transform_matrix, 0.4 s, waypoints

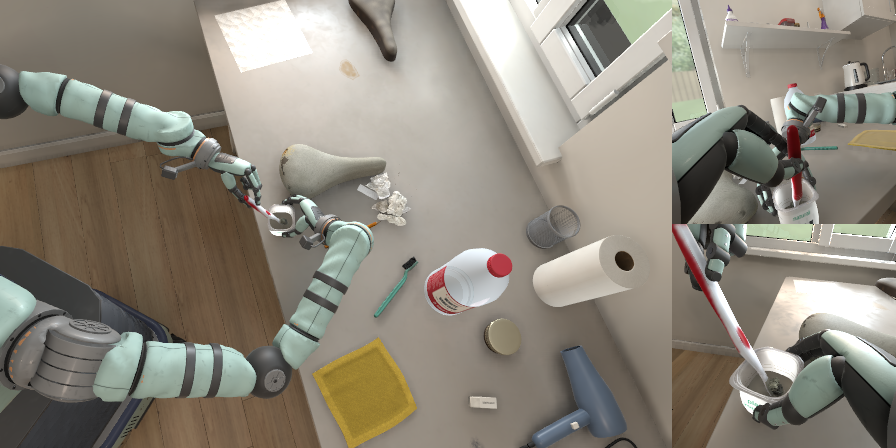R 546 -373 42, -33 55 -77, 86 52 0, 54, tips 13 7 104, 18 73 105, 3 73 105. L 517 -310 138, -36 -69 -63, -45 72 -53, 0, tips 16 -30 104, 15 -48 105, 5 -38 53. Camera 226 -503 975, 37 3 -93, 44 -88 15
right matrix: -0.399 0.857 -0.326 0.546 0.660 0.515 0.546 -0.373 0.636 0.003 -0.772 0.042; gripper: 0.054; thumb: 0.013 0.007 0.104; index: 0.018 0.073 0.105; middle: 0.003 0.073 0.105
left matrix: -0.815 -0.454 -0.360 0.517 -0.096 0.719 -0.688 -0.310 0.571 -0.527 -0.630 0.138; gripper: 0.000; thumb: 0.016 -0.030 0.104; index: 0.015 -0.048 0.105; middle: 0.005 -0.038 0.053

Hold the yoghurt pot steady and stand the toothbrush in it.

right matrix: -0.401 0.857 -0.324 0.546 0.662 0.515 0.545 -0.373 0.634 0.004 -0.773 0.042; gripper: 0.039; thumb: 0.012 0.012 0.105; index: 0.018 0.068 0.105
left matrix: -0.819 -0.451 -0.356 0.516 -0.087 0.711 -0.698 -0.309 0.568 -0.540 -0.621 0.136; thumb: 0.015 -0.043 0.099; index: 0.016 -0.033 0.099; middle: 0.005 -0.037 0.053
